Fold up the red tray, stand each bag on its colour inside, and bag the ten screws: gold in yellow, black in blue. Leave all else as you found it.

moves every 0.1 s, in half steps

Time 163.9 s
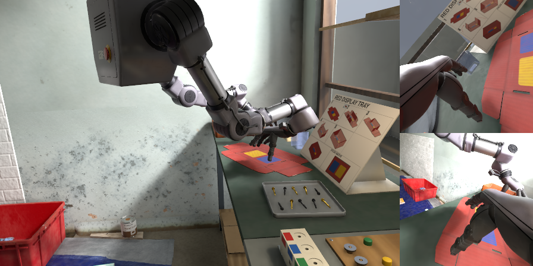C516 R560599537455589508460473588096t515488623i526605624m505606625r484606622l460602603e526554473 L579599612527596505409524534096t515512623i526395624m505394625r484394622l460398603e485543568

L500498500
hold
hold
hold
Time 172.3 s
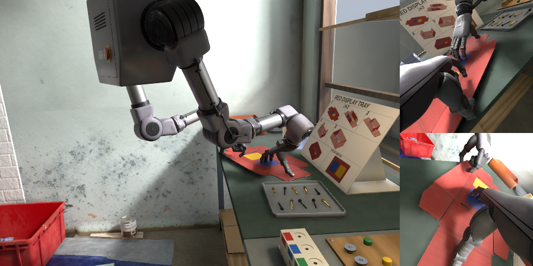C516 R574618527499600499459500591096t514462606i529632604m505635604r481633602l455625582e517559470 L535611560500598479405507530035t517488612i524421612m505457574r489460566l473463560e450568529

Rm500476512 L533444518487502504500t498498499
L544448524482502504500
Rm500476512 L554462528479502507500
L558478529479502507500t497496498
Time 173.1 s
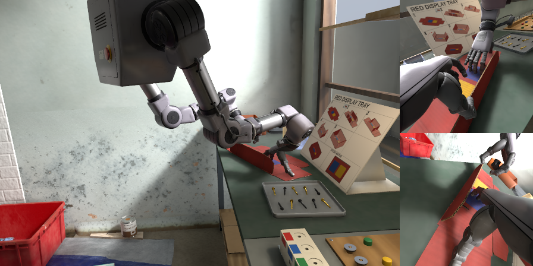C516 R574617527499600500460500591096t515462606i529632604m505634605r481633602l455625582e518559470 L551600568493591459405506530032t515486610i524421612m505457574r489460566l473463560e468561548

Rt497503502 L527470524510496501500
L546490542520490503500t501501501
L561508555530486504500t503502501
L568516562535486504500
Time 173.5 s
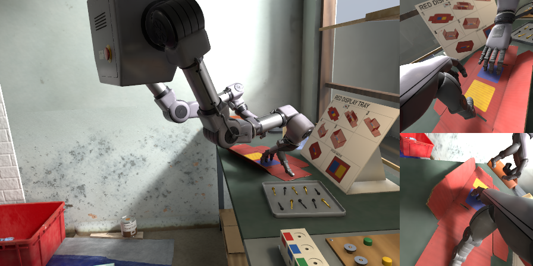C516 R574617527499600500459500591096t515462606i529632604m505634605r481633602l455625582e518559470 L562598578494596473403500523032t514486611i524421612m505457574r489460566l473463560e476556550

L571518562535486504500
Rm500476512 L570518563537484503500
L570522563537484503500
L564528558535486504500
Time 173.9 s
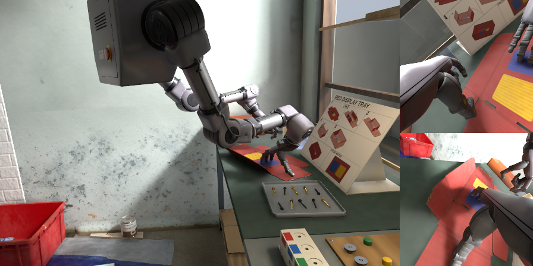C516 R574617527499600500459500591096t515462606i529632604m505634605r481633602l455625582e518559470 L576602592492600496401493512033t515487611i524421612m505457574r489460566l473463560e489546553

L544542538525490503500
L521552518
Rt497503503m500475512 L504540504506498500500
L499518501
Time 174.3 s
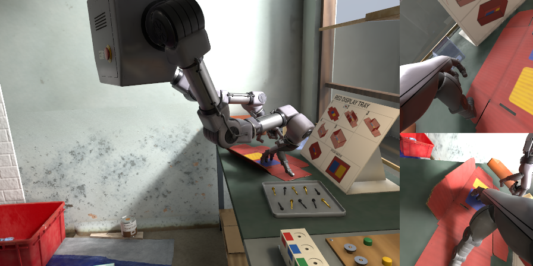C516 R574617527499600500459500591096t515462606i529632604m505633605r481633602l455625582e518559470 L581609597491600504401491508033t515487611i524421612m505457574r489460566l473463560e497537556

hold
hold
hold
hold
L496502496
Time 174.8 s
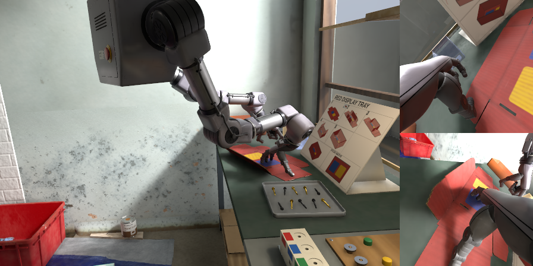C516 R574617527499600500459500591096t515462606i529632604m505634605r481633602l455625582e518559470 L581610597492600504401491508033t515487611i524421612m505457574r489460566l473463560e497537556

L496504493
Rm500476511
hold
Rt498504503
hold
L497506497500498500500
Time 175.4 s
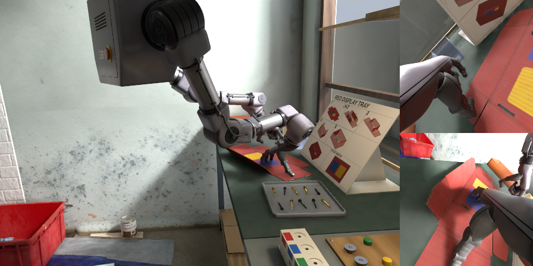C516 R574617527499600500459500591096t515462606i529632604m505634605r481633602l455625582e518559470 L581610596492600504401491508033t515487611i524421612m505457574r489460566l473463560e497538555

L497520494500490500500
L497532492500484500500
Rt497504503 L493532490500486500500
L489520494
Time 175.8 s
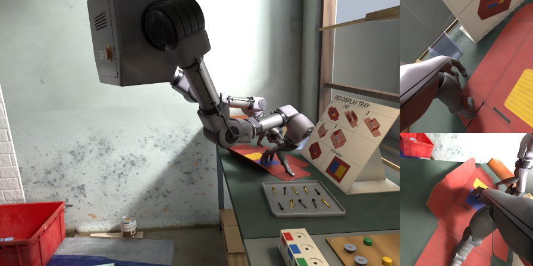C516 R574617527499600500459500591096t515462606i529632604m505633605r481633602l455625582e518559470 L581615595491600504400491500033t515487611i524421612m505457574r489460566l473463560e497538554

L482512493
L477504492
L482498490
L489494494
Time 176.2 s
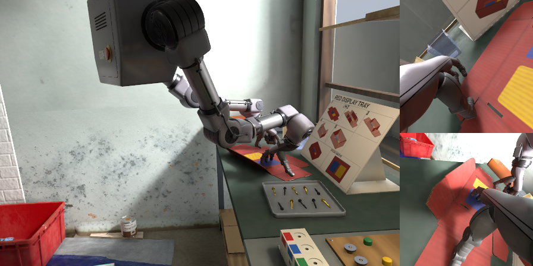C516 R574617528499600500459500591096t515462606i529632604m505633605r481633602l455625582e518559470 L578615594492600504400492499034t515487611i524418612m505457574r489460566l473463560e493543552

L496494496
Rm500476511 L499498496i499504500
L506500500i499505500
L513504504
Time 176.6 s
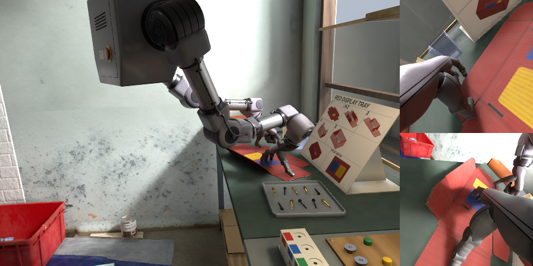C516 R574617528499600500459500591096t515462606i529632604m505633605r481633602l455625582e518559470 L579614594491600504400491499033t515487611i524420613m505457574r489460566l473463560e494542552

L510508504i500504499
L501512501i500500499
L487512493i500498500
L479504490
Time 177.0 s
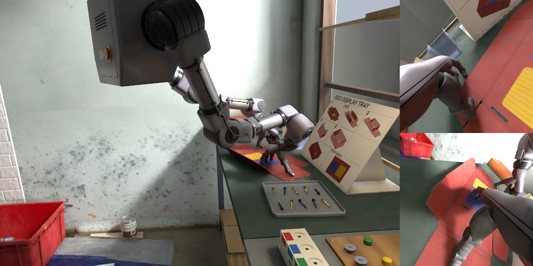C516 R574617528499600500459500591096t515462606i529632604m505633605r481633602l455625582e518559470 L580616595492600504400492499032t515487611i524422612m505457574r489460566l473463560e496539553

L480494489
L486482492499500501500
L486466492494500500500
L477456489491500497500
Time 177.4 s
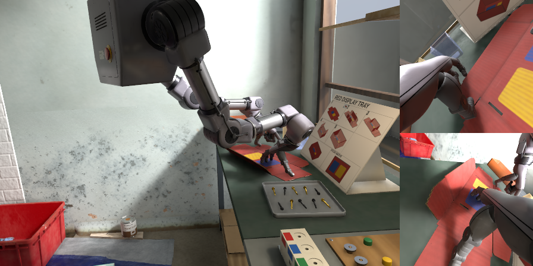C516 R574617528499600500459500591096t515462606i529632604m505633605r481633602l455625582e518559470 L578613594492600504400492499035t515487611i524417613m505457574r489460566l473463560e492545551

L465454485487500496500i499505498
Rt497505504 L453458479483500494500i499507498
L442472474482502493500i499508498
L438490472482502493500i499509498
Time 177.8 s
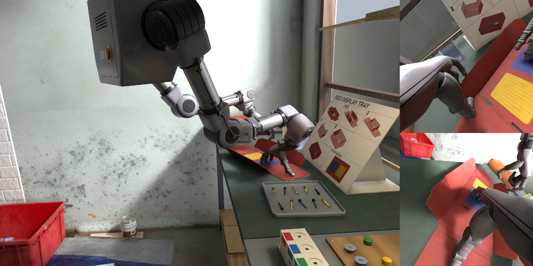C516 R574617528499600500459500591096t515462606i529632604m505633605r481633602l455625582e518559470 L570603591497600494400497499035t515487611i524416613m505457574r489460566l473463560e483553548

L439508474482502496500i499509498
L443516478483502497500i499509499
L462498485
Rm500477511 L479472490493500499500t500501502i499504502
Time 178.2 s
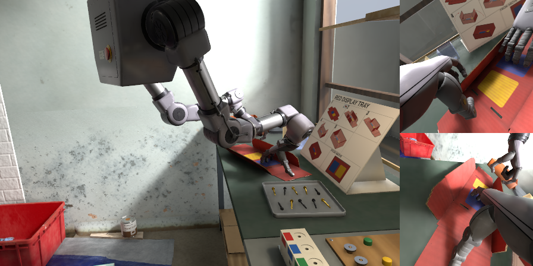C516 R574617528499600500459500591096t515462606i529632604m505633605r481633602l455625582e518559470 L561602587500599484400500499032t515487611i524422612m505457574r489460566l473463560e474558547

Rt497505504 L486462483491496492500t501502504i500502505
L479470473487492485500t500501502i500498503
L471480461481490479500t500504505i501492505
L469484455479490473500t500502503i501494502
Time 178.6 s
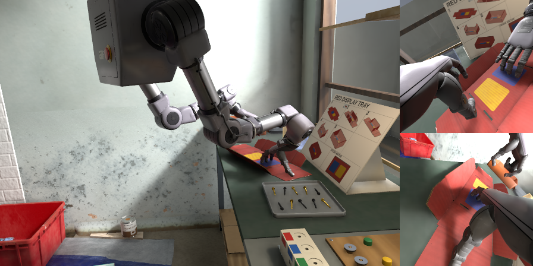C516 R574617528499600500459500591096t515462606i529632604m505633605r481633602l455625582e518559470 L558595582511596476401510494035t515489615i524421616m505457574r489460566l473463560e467562543

L466486452479490470500t500505506i501492506
L464488451477488472500t500503504i500497501
L464488451477488472500t500504505i500496505
L469488455479488473500t500504504i500494505
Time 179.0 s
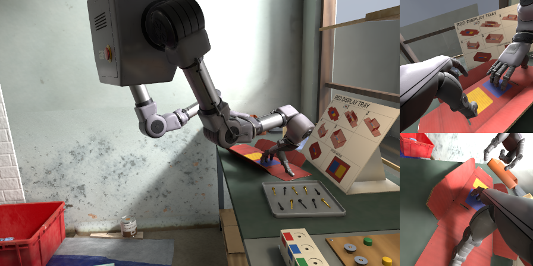C516 R574617528499600500459500591096t515462606i529632604m505633605r481633602l455625582e518559470 L552592572532587464406528483044t515494621i524414621m505457574r489460566l473463560e451568536

L479494470486492483500t500508503i501491504
Li500494502
hold
hold
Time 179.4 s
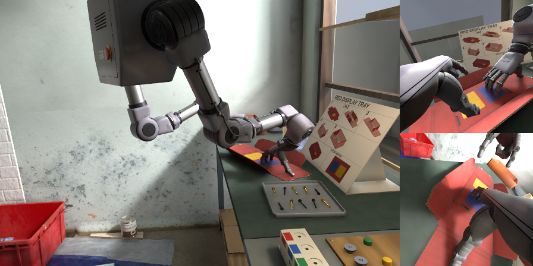C516 R574617528499600500459500591096t515462606i529632604m505633605r481633602l455625582e518559470 L550591568540582460409534478056t515502624i525405626m505457574r489460566l473463560e446569533

hold
Lt500505500i501494498m500499505r500500501
Rt498505504 Lt500516496i502481492m500487524r500498515l500501506
Lt500527489i503471485m500452539r498473541l499492529
Lt501528485i503473483m500427528r494429542l492457544
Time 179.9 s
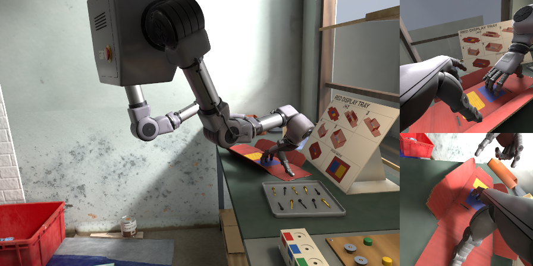C516 R574617528499600500459500591096t515462606i529632604m505633605r481633602l455625582e518559470 L550591568540582460409534478089t515518620i527386618m505442601r489456586l473464571e446569533

Li502483487m500431507r493414517l483416517
Lt500513491i501491492r494437494l484426494
Lm500480492r498477491
Lt500503496m500490495r499491494l498490490
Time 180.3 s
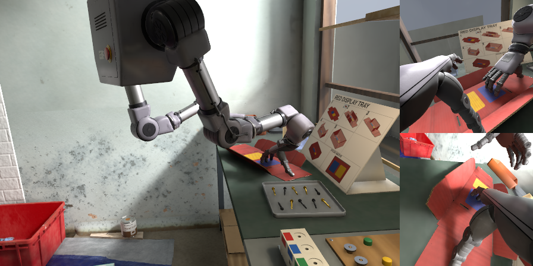C516 R574617528499600500459500591096t515462606i529632604m505633605r481633602l455625582e518559470 L550591568540582460409534478096t516536610i529369605m505374609r482373605l457383591e446569533

Lt500502497l499495494
Lm500498499
hold
L494516494l500499498
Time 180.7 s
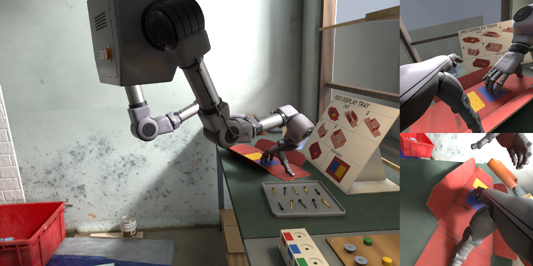C516 R574617528499600500459500591096t515462606i529632604m505633605r481633602l455625582e518559470 L550591568540582460409534478096t515538606i529368604m505366605r481367601l455376583e446569533

L490538493l500499499
Rm500478511 L489554492
L493554496
Rt498506504 L504540501
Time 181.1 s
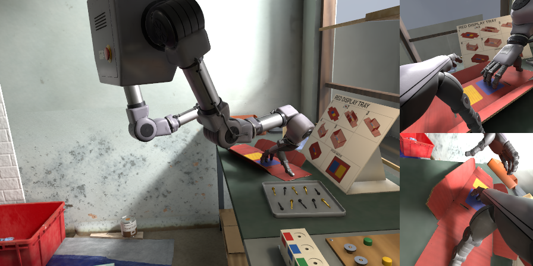C516 R574617528499600500459500591096t515462606i529632604m505633605r481633602l455625582e518559470 L549600567540582460408534478096t515538606i529368604m505366605r481367601l455375582e444569533

L520518508
L533496515
L544480518t497499500
Rt499506505 L558482521t494499500
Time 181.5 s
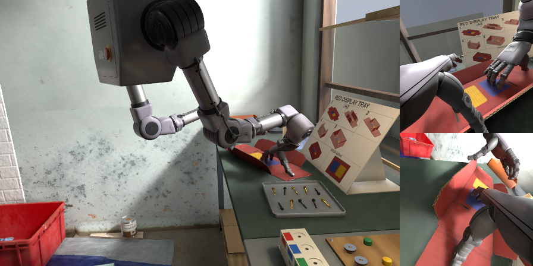C516 R574617528499600500459500591096t515462606i529632604m505633605r481633602l455625582e518559470 L555599570539583459408532478096t521539606i529368604m505366605r481367601l455375582e450568536

L572490526t492499500
L560506522499500504500
L533518510496500518500t494499500
L511524503493500530500t495499500
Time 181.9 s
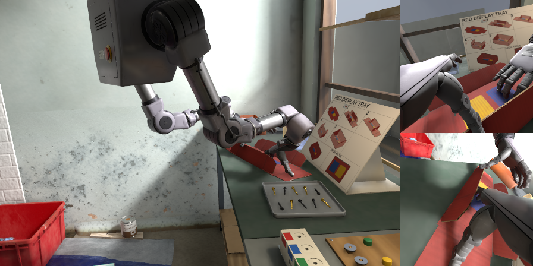C516 R574617528499600500459500591096t515462606i529632604m505633605r481633602l455625582e518559470 L566600574534584458406526478096t515538606i529368604m505366605r481367601l455375582e462564541

L504526501493500533500
L503528500493502535500
L503530500493502535500
L486520494496500524500
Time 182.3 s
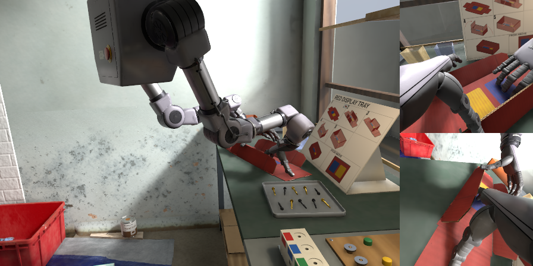C516 R574617528499600500459500591096t515462606i529632604m505633605r481633602l455625582e518559470 L567605574512587453403501477096t514538606i529368604m505366605r481367601l455375582e472560544

L463508486t497499500
R490530487489500500500 L448502476501500496500
L443506475501502493500
L453516479t498499500m500501500
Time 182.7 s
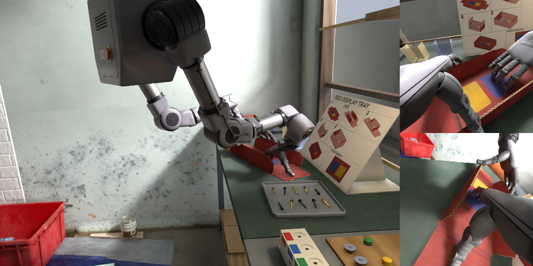C516 R575617528499600500459500591096t516462606i529632604m505633605r481633602l455625582e518559470 L560604572510588454403500477096t514538606i529368604m505366605r481367601l454373578e467563540

L466528483497500497500l501503504
R490514487t497506505 L477530489m500501500l501504505
R490486487 Lr500500501l501503505
R486458486496502501500 L486528489t494499501i500501501l501503505
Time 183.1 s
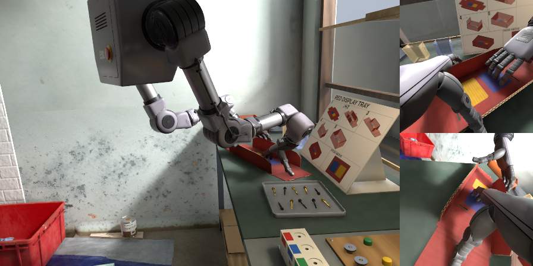C516 R574616527499600499459501591096t513466610i529632604m505625610r481633602l455625582e517559470 L557605571511588455403501478096t519538606i529367603m505366605r481366601l454373578e464564539

R482434487507506504500t501499499m500487505 Lt492498501
R477424494514510506500t502496496m500510496 Li500502502r500501501l501505507
R477426494518510507500t502495496m500519491 Lt491498500l501505508
R477438494521510507500m500517491 Li500502502r500502501
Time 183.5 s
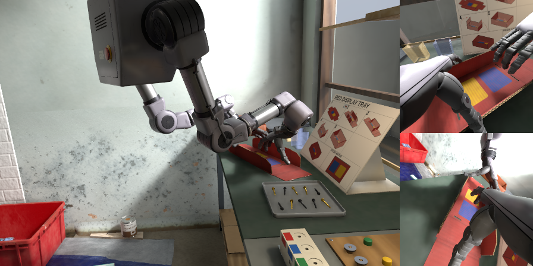C516 R570601526496600508464491593096t515464608i529632604m505624611r481633602l455625582e512562467 L557604571511589455403501477096t518538606i529367604m505367605r481366602l455373578e464564538

R475452495526510508500m500510494 Lt490498500
R475466495526510508500 Li500502502l502506509
R475476495524510507500 Lt490498501i500502502l502507510
R477484494521510507500 Lt490498501i500502502
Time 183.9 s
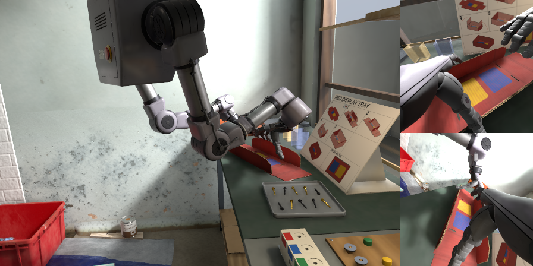C516 R567593526493597523471476592096t515463607i529632604m505633606r481633602l455625582e507565459 L557604571512589456403501477096t517538606i529367604m505367605r481368602l455373579e464564538

R479486496520508506500 Lt490498500i500502501r500499499
R476486496523510506500 Lt489498500l502506508
R472486495527512507500
R467486493531512508500
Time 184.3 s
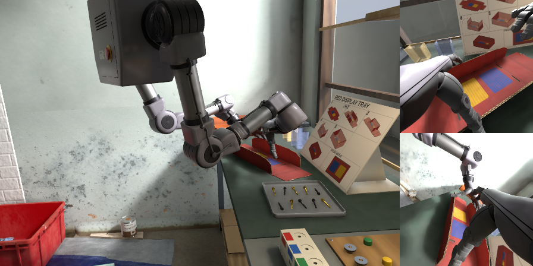C516 R562589527492591542480458588096t515463607i529632604m505633605r481633602l455625582e502568451 L557604571512589456403502476096t516538606i529369605m505367605r481367601l455375581e464564538

R467484493533514510500
R475488495524510507500
Lt489497500i500500499
R496500499503502500500
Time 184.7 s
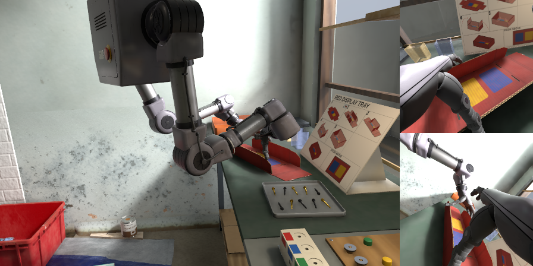C516 R557586527492582556488443581096t515463607i529632604m505633605r481633602l455625582e496569443 L557604571512589456403501476096t516538606i529369605m505367605r481367601l455375581e464564537

hold
Li500499500
hold
Rt500502502i500497504m500493504r500499501
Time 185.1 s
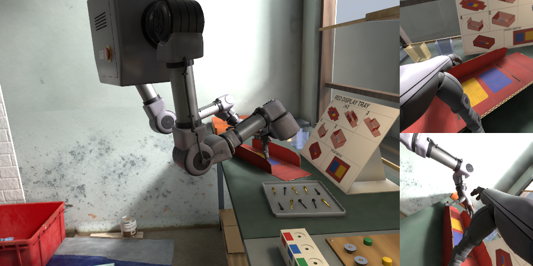C516 R557586527492582557488443581096t515463607i529632604m505633605r481633602l455625582e496569443 L557604571512589456403501476096t515538606i529368604m505367605r481367601l455375581e464564537

Rt500509508i499489512m500462509r502476511l502493508
Rt500517512i498480517m500427494r506433505l509459524
Rt500520512i498479514m500426472r507416475l516424507 Lt490497501
Rt500516508i498483509m500453465r505438455l515425472
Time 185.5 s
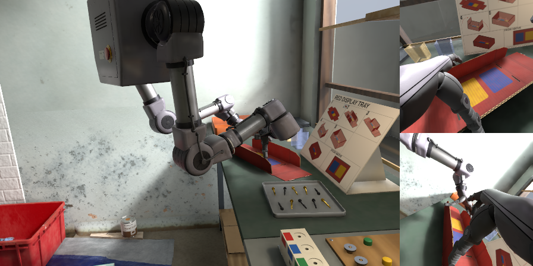C516 R557586527492582556488443581095t515478619i527614621m505562601r487565605l465580605e496569443 L557604571512589456403501476096t515538606i529368604m505367605r481367601l455375581e464564537

Rt500510504i499491504m500483477r502475466l508457456
Rm500496491r500495486
Rm500498494r500499494
R496508499r500500495l500500497
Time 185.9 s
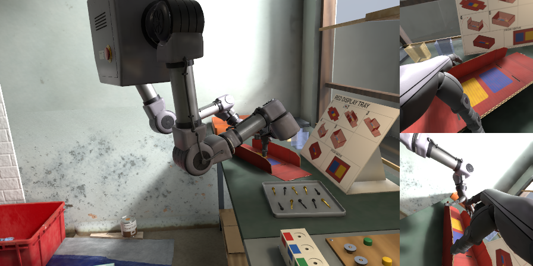C516 R557586527492582556488443581072t515488623i526605625m505545577r489540569l473537561e496569443 L557604571512589456403501476096t515538606i529368604m505367605r481367601l455375581e464564537

R496538499501500501500 Ll501506508
R499566501
R521558507501498501500
R544532518501494501500
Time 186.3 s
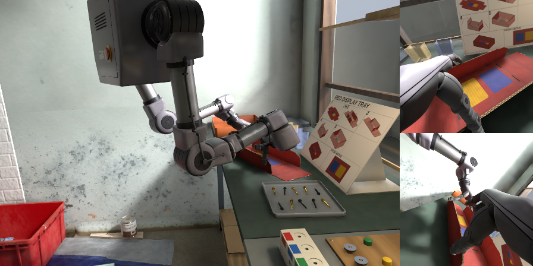C516 R559596528491582557488442581071t515488623i526605625m505543574r489540566l473537560e498569443 L557604571512589457403501476096t515538606i529368604m505367605r481367601l455375582e464564537

R557506536506490500500
R548496553510488501500
R520490565517486503500
R491492567523484506500t498500500 Ll501505506
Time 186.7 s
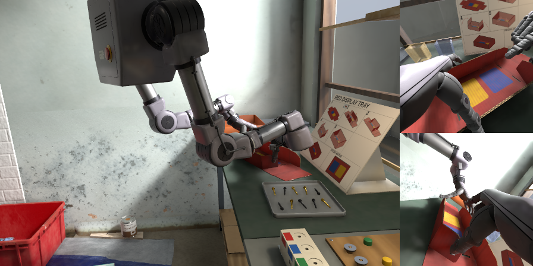C516 R568596537486578561483438576072t516487622i526605625m505543574r489540566l473537560e513566451 L557604571512589457403502476096t515538606i529368604m505367605r481367601l455375582e464564537

R464496554523486506500t498501500
R448498539517490506500 Ll501505506
R441502523513494504500 Ll501504505
R448504510t500502500
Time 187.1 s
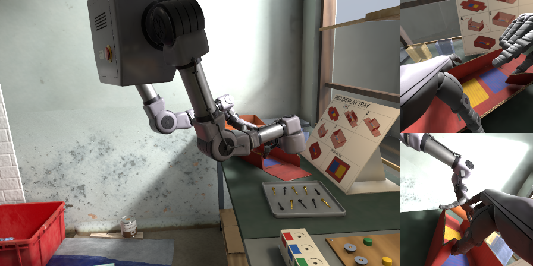C516 R559594548477568570479426564072t514488622i526605625m505543574r489540566l473537560e512565457 L557604571513589457403502476096t515538606i529368604m505367605r481367601l455376583e463564537

R467502502
R487492499t501503501
R506462497t502504501 Ll501504504
R521438496 Ll501503504
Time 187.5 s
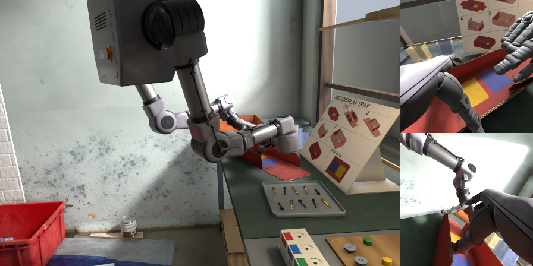C516 R556593549477567571479426564070t514490623i526605625m505543574r489540566l473537560e508566457 L557604571513589457403502476096t515538606i529368604m505367605r481367601l455376583e463564537

R548446494494502500500 Ll501503503
R575474492489504497500t500497500 Lt491496501l501503503
R593496491486506497500t500496500 Ll501503503
R602504488484508496500t500496500 Ll501503503
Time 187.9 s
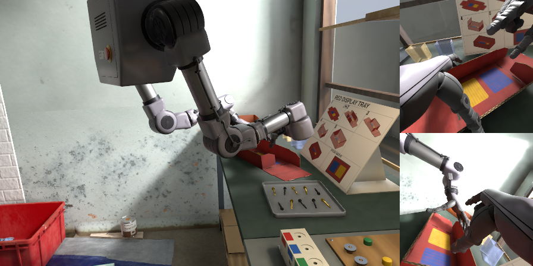C516 R568584548479571568479429568069t515490623i526605625m505543574r489540566l473537560e520562458 L557604571513589457403502476096t515538606i529368604m505367605r481367601l455375582e463564537

R602508488483508494500 Ll501502502
R600510489483506494500 Ll500502502
R592516489484506496500 Ll500502501
R581528490487506496500 Ll500501500
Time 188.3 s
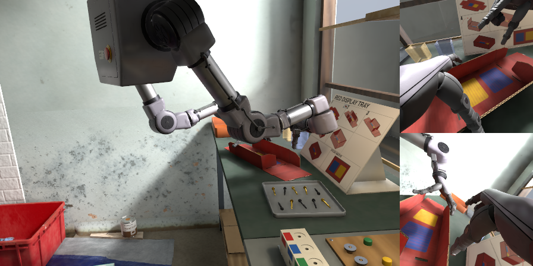C516 R592586546484579559481439577072t515488623i526605625m505543574r489540566l473537560e537553461 L557604571513589457403502476096t515538606i529368604m505367605r481367601l455375581e463564537

R541552493491504497500 Ll500501500
R506568491 Lt491496502l500501500
R465550482
R439522474
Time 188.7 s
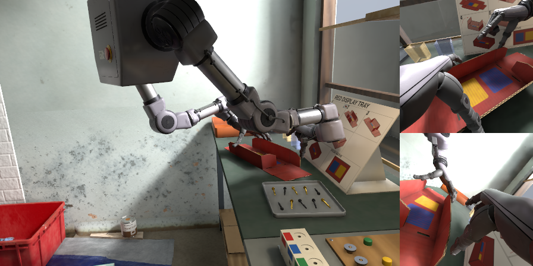C516 R596597544486581557482442579072t515488623i526605625m505543574r489540566l473537560e542550462 L557604571512589456403501476096t515538606i529368604m505367605r481367601l455373579e464564537

R419502485 L486530489l500502501
R419496508503500500500
R432496537504500501500
R451498555506500503500
